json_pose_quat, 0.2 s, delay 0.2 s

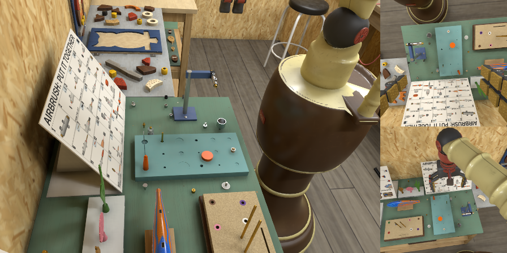R 478 201 472, 0 0 -100, 0 100 0, 132. Base. Camera 634 854 713, -13 -72 -68, -99 9 10
{"arm": {"position": [0.478, 0.201, 0.472], "rotation": [0.001, 0.002, -1.000, 0.001], "gripper": 0.132}, "base": [0.000, 0.000, 0.000]}

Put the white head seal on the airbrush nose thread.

{"arm": {"position": [0.449, 0.190, 0.386], "rotation": [0.002, 0.011, -1.000, 0.002]}}
